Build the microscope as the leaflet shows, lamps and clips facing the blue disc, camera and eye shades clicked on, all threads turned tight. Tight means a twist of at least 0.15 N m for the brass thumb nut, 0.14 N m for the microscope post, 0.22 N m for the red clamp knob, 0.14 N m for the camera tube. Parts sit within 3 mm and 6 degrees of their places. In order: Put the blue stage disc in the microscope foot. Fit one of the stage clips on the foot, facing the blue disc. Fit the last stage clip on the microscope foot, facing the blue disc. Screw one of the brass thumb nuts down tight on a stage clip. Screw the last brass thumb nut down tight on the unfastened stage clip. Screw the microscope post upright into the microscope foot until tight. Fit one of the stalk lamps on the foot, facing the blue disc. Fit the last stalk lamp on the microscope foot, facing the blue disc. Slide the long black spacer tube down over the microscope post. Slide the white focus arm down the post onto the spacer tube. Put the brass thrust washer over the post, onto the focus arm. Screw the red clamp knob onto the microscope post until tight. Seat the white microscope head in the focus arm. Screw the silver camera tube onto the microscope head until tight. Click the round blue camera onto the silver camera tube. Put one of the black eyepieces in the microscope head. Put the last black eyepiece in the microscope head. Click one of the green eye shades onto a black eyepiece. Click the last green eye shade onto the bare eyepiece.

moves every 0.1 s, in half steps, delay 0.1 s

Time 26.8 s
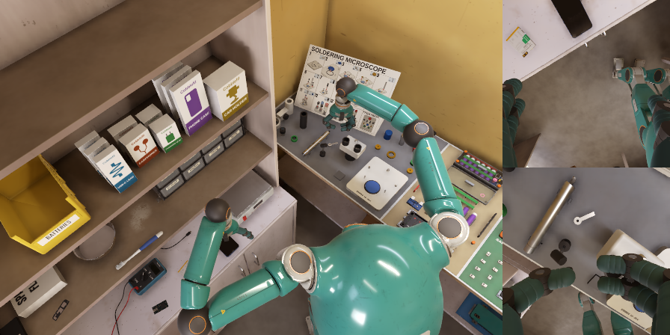C557 R566802487500600500600500497020t500481629i512518630m488518630e619750434 L457790362500600500598500520126t500575645i512426647m488426647e442754292

R483564530502456500500
R488578521502472500500
R493580511502486500500
R498574504
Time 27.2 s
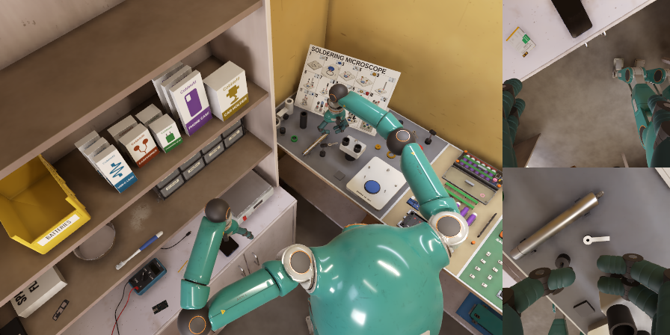C557 R562817493500600500597500524020t500481629i512518630m488518630e607760433 L457790362500600500598500520126t500575645i512426647m488426647e442754292

R500560502
R500544500
R500526500
hold
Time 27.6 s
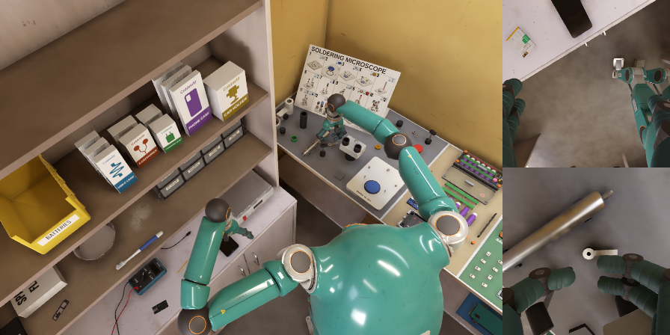C557 R562829493500600500597500526020t500481629i512518630m488518630e607767434 L457790362500600500598500520126t500575645i512426647m488426647e442754292

hold
hold
R500514500
R502528500
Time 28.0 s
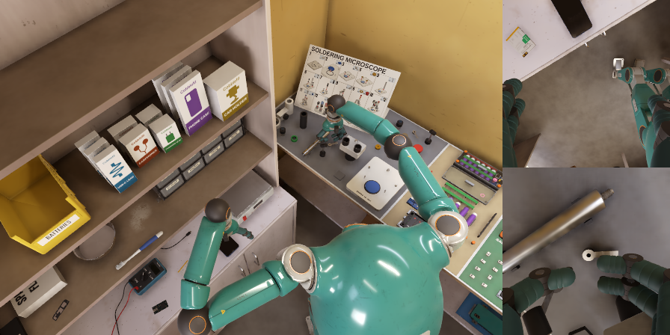C557 R562829493500600500597500525020t500481629i512518630m488518630e607767434 L457790362500600500598500520126t500575645i512426647m488426647e442754292

R502542500
R502546500
R500542500
R500528500
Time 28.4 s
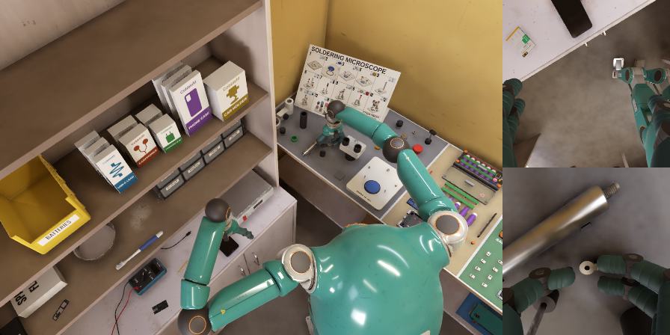C557 R563838493500600500597500525020t500481629i512518630m488518630e607772434 L457790362500600500598500520126t500575645i512426647m488426647e442754292

R500514500
hold
Ri500500501m500500501
hold
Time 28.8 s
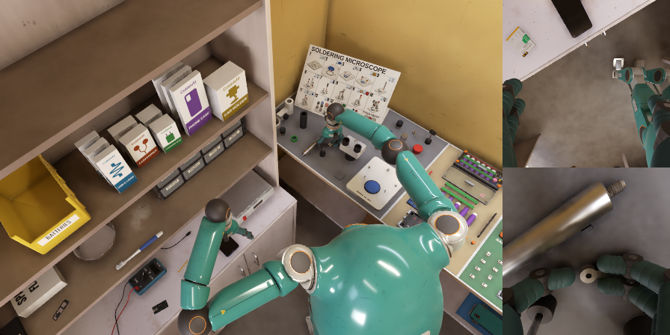C557 R562841493500600500597500525020t500481629i512518630m488518630e606774433 L457790362500600500598500520126t500575645i512426647m488426647e442754292

R500504500498498500500
R502504498498488500500
R502502498500480500500
R502502498500484500500
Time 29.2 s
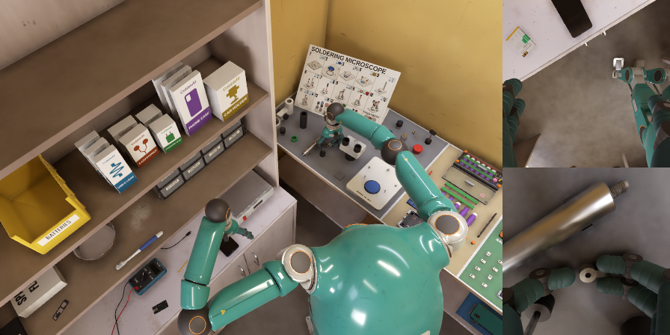C557 R563841493500600500595500531019t500481629i512517630m488517630e605774433 L457790362500600500598500520126t500575645i512426647m488426647e442754292

Rm500501501
Ri500501501
hold
Rt500504500i500496501m500497501
Rt500505500m500495500
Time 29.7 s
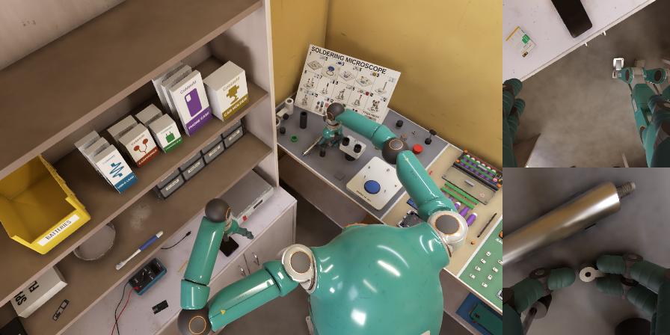C557 R563840493500600500594500535019t500481629i512518630m488517630e606774433 L457790362500600500598500520126t500575645i512426647m488426647e442754292

Ri500495500m500495500
Rt500504500i500495500m500495500
Rt500498500i500495500m500495500
Ri500495500m500495500
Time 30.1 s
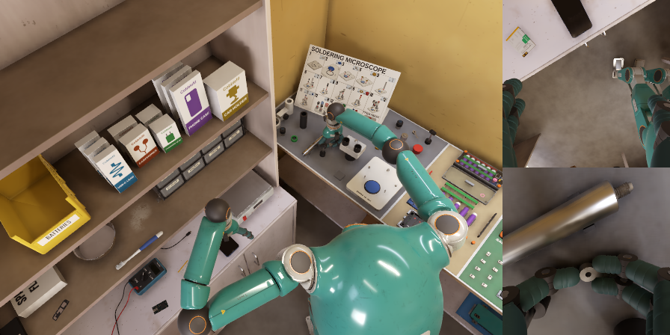C557 R563840493500600500594500535009t500486630i512513631m488512631e606774433 L457790362500600500598500520126t500575645i512426647m488426647e442754292

Ri500499500m500495500
Ri500501500m500495500
Rt500502499i500499499m500500499
Rt500505498i500497499m500499499
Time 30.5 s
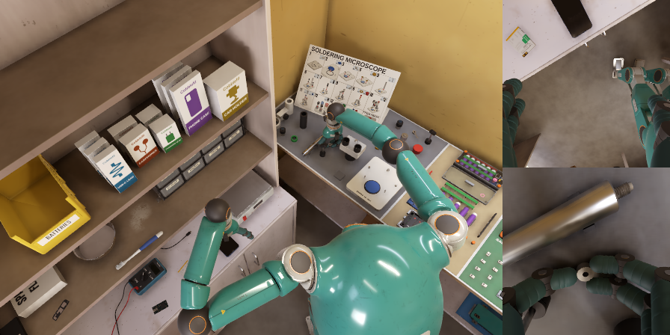C557 R563840493500600500594500535009t500483629i512512630m488507631e606774433 L457790362500600500598500520126t500575645i512426647m488426647e442754292

hold
hold
R498480500500502502500i500497499m500498499
R498454500
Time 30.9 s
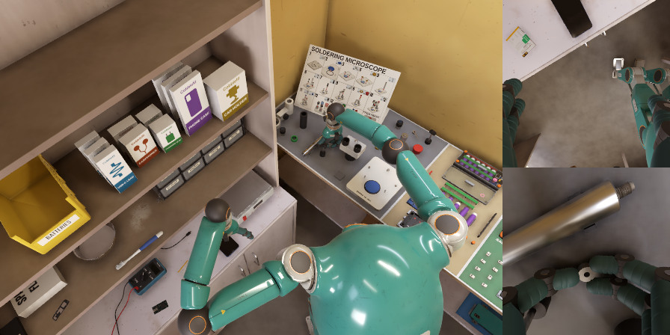C557 R563840493500600500594500535006t500486629i512511630m488507630e606774433 L457790362500600500598500520126t500575645i512426647m488426647e442754292

R500422500i500496499
R502404498500502500500t500503499
R505390492500508500500
R512386483498518500500
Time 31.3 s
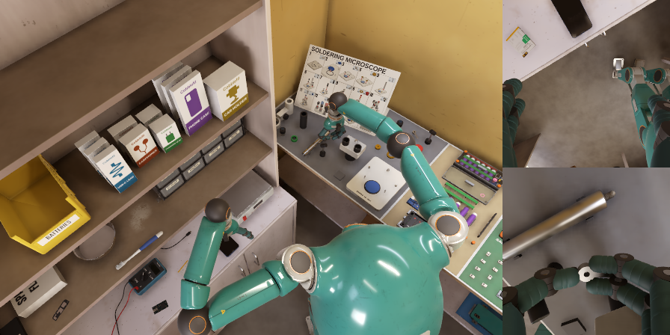C557 R563823493499600500594501533006t500486629i512511631m488507630e609765434 L457790362500600500598500520126t500575645i512426647m488426647e442754292

R522388468498538500500
R532396451498556500500
R543416436498568498500
R550434427496572498500
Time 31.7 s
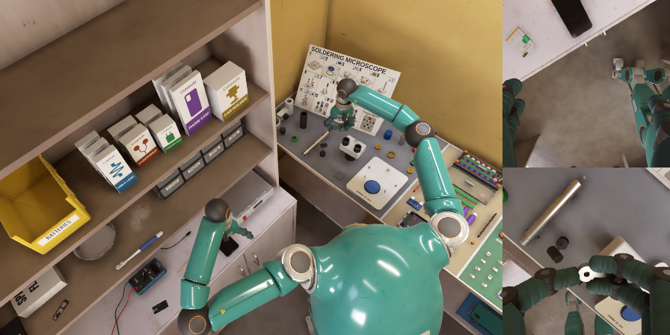C557 R568799484499600501600501502006t500486629i512511631m488507630e621751434 L457790362500600500598500520126t500575645i512426647m488426647e442754292

R553454419496574500500
R554472415498574500500
R556496414498574500500e594476472
R558518414496576500500e586480469
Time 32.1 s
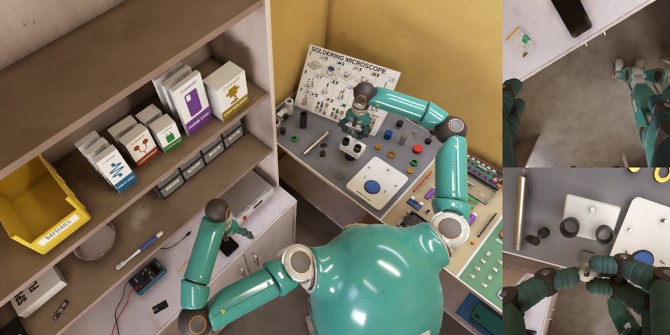C557 R580791466499600501586501449006t500486629i512511631m488507630e641743430 L457790362500600500598500520126t500575645i512426647m488426647e442754292

R553544417496574500500e580498470
R546566427496568500500e569512475
R536592444496560500500
R524604462498548500500i500496497m500498500
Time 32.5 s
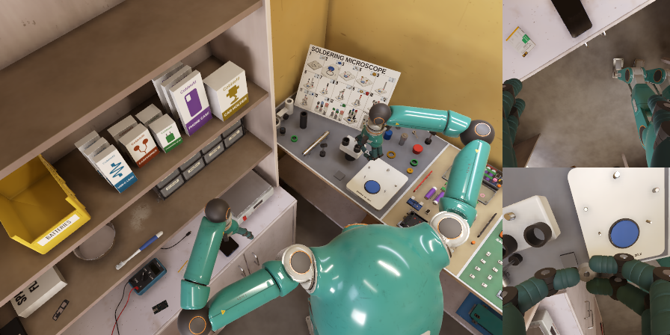C557 R591802449499600500549501413006t500486629i512511631m488507630e659742424 L457790362500600500598500520126t500575645i512426647m488426647e442753292

R512606479498528500500
R503600490
R500578498
R500552500e493518507
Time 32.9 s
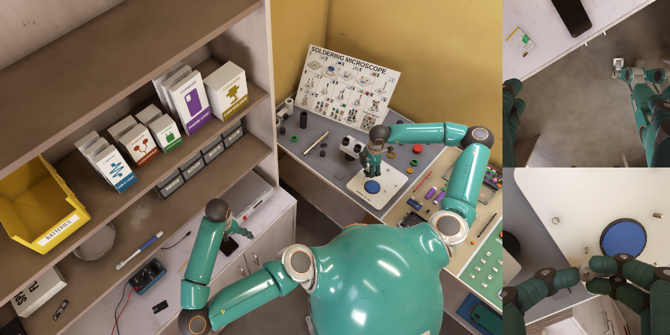C557 R593824445499600500533500406006t500486629i512511630m488507630e663750424 L457790362500600500598500520126t500575645i512426647m488426647e442753292

R500526500
hold
hold
hold
R500502500498498498500
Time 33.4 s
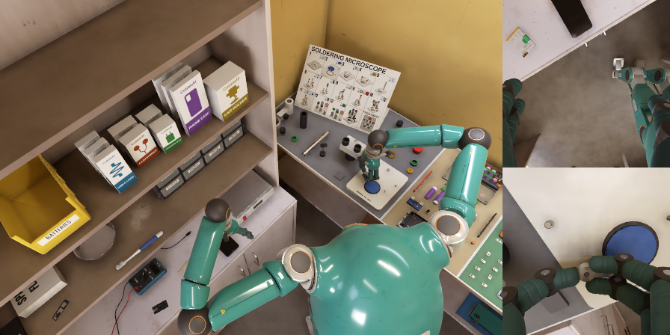C557 R593829445499600500533500406006t500486629i512511630m488507630e662753425 L457790362500600500598500520126t500575645i512426647m488426647e442753292

R500504500494494497500
R498506500490492495500
R500506500490492495500
R500508498492494495500
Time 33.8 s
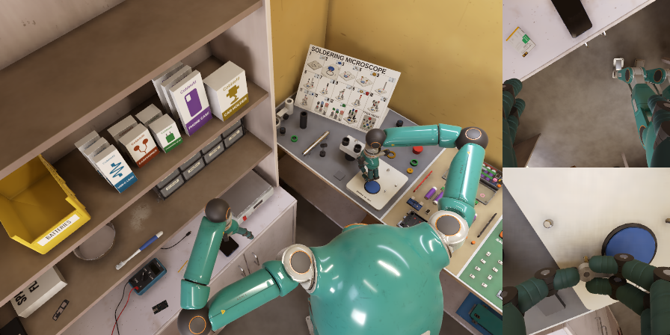C557 R593830445502600495537494407006t500486629i512511630m488507630e660753426 L457790362500600500598500520126t500575645i512426647m488426647e442753292

R500510500
R500510500
R500508500
R500508500
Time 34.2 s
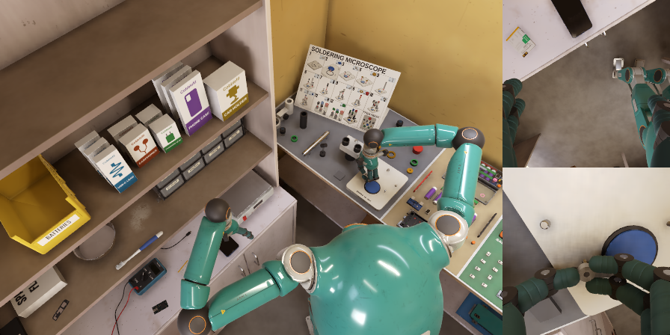C557 R593832445504600492539492408006t500486629i512511630m488507630e659755427 L457790362500600500598500520126t500575645i512426647m488426647e442753292

R500510500
R500512500
R500512500
R500512500
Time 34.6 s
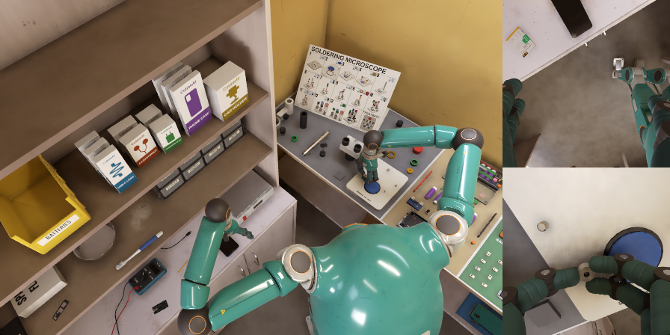C557 R593834445504600493539492408006t500486629i512511630m488507630e659756428 L457790362500600500598500520126t500575645i512426647m488426647e442753292

R500510500
R500510500
R500510500
R500508500
